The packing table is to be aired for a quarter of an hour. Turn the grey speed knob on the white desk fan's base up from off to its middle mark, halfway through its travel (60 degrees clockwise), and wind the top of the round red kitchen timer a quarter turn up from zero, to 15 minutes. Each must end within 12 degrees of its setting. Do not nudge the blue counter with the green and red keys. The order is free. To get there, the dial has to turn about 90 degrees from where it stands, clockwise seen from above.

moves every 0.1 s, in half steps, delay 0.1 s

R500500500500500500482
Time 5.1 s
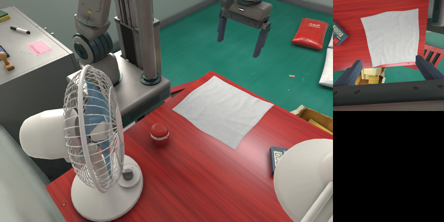C547 R543592396499600500430500572110e460525418

R488506496500496500500
R468518485500488500500
R445530473500478500500
R427542464500470500500
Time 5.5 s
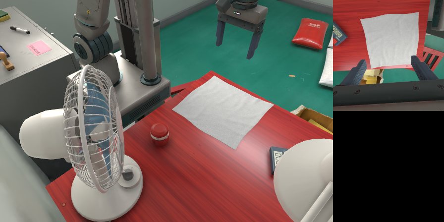C547 R538596393499600500425499566092e456524418

R417548460500466500500
R413550458500464500500
R415550458500464500500
R415550458500464500500
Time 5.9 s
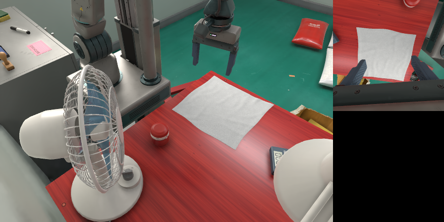C547 R523605386500600500412500548092e448521420

R415550458498464500500
R415552458498464500500
R417554460500464500500
R417556460500466500500
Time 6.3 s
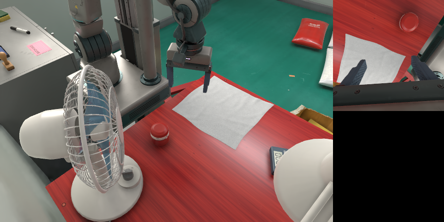C547 R505616377500600500403500524092e441519422

R423560464500466500500
R433562468500468502500
R451560477500472502500
R470552485498478500500
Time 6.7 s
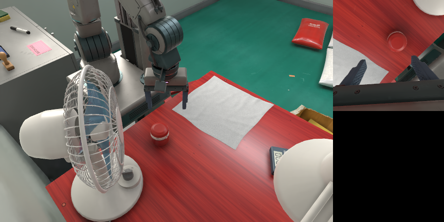C547 R491628370500600500400500501092e438519419

R486534494498486500500
R496514498
hold
hold
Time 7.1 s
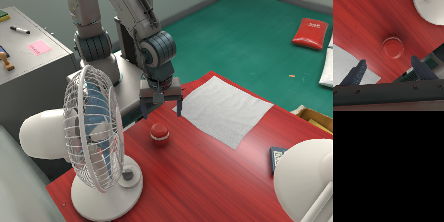C547 R488634369500600500400500492092e439520416

R488508496
R478518491
R482534494502502500500
R494544498
R500550500
